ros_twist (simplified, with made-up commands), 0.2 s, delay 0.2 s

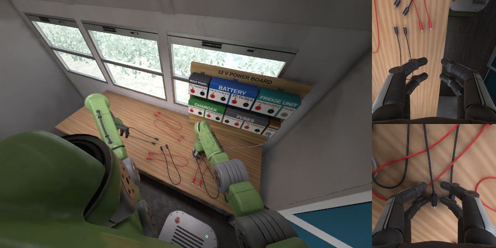R 511 100 22, -9 -9 -99, -68 73 0, 26, tips 18 -21 147, 18 21 147, -18 21 147, -18 -21 147. L 325 526 222, 0 0 -100, -100 -2 0, 26, tips 18 21 147, 18 -21 147, -18 -21 147, -18 21 147. Base. Camera 104 34 819, 59 26 -76, 40 -92 0

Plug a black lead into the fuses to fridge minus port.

right_twist: {linear: {x: -0.002, y: 0.002, z: -0.006}, angular: {x: 0.00, y: 0.00, z: 0.00}}
right_gripper: {position: 0.009}
right_thumb: {thumb_x: 0.000, thumb_y: 0.020, thumb_z: 0.000}
right_index: {index_x: 0.000, index_y: -0.014, index_z: 0.000}
right_middle: {middle_x: 0.000, middle_y: -0.017, middle_z: 0.000}
right_ring: {ring_x: 0.000, ring_y: 0.017, ring_z: 0.000}
left_twist: {linear: {x: 0.000, y: 0.000, z: 0.000}, angular: {x: 0.00, y: 0.00, z: 0.00}}
left_gripper: {position: 0.026}
left_thumb: {thumb_x: 0.000, thumb_y: 0.000, thumb_z: 0.000}
left_index: {index_x: 0.000, index_y: 0.000, index_z: 0.000}
left_middle: {middle_x: 0.000, middle_y: 0.000, middle_z: 0.000}
left_ring: {ring_x: 0.000, ring_y: 0.000, ring_z: 0.000}
cmd_vel: {linear: {x: 0.000, y: 0.000}, angular: {z: 0.00}}
